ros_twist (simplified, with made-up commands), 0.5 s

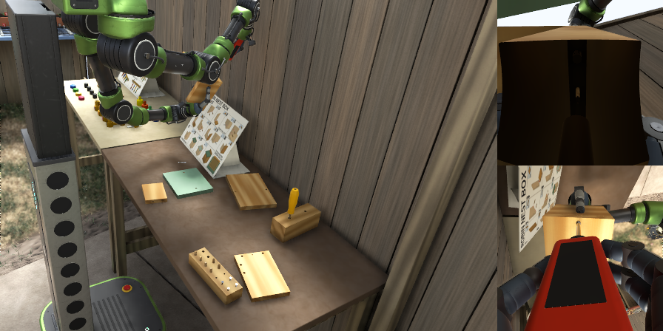R 644 180 1367, -35 34 -87, -92 -31 24, 35, tips 0 -27 144, 12 25 145, -12 25 146. L 581 235 1207, 34 -33 88, 17 -90 -41, 11, tips 0 12 144, 12 -17 146, -12 -15 146. Base. Camera -261 -1284 1781, 52 70 -48, 83 -54 11

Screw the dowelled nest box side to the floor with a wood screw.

right_twist: {linear: {x: -0.002, y: 0.001, z: -0.003}, angular: {x: 0.01, y: 0.00, z: 0.00}}
right_gripper: {position: 0.020}
right_thumb: {thumb_x: 0.000, thumb_y: 0.000, thumb_z: 0.000}
right_index: {index_x: 0.000, index_y: 0.000, index_z: 0.000}
right_middle: {middle_x: 0.000, middle_y: 0.000, middle_z: 0.000}
left_twist: {linear: {x: 0.000, y: 0.000, z: 0.000}, angular: {x: 0.00, y: 0.00, z: 0.00}}
left_gripper: {position: 0.000}
left_thumb: {thumb_x: 0.000, thumb_y: 0.000, thumb_z: 0.000}
left_index: {index_x: 0.000, index_y: 0.000, index_z: 0.000}
left_middle: {middle_x: 0.000, middle_y: 0.000, middle_z: 0.000}
cmd_vel: {linear: {x: 0.000, y: 0.000}, angular: {z: 0.000}}
